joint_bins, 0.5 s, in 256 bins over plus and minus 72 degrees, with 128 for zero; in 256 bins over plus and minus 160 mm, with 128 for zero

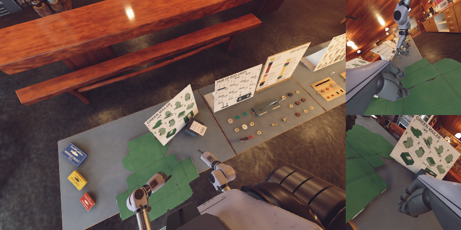R joints -52 -6 113 15 -27 -28, 126 -221 857, -2 0 -100, 98 20 -2, 19, tips 15 41 125, 21 52 126, 5 97 125, -11 54 122, -30 55 109. L joints -39 -5 113 51 -75 -94, 128 80 876, -1 -28 -96, -22 94 -27, 16, tips 15 -42 124, 25 -95 127, 5 -51 125, -11 -54 122, -29 -54 109. Torso joints 662. Base. Head -25 68. Camera 211 -24 1750, 33 -16 -93, -42 -91 0

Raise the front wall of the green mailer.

128 128 128 128 128 128 32 128 128 128 128 128 128 128 122 128 128 128 128 128 128 128 128 128 128 128 128 128 0 132 103 114 127 141 131 128 135 124 127 112 128 125 112 128 128 128 128 128 128 128
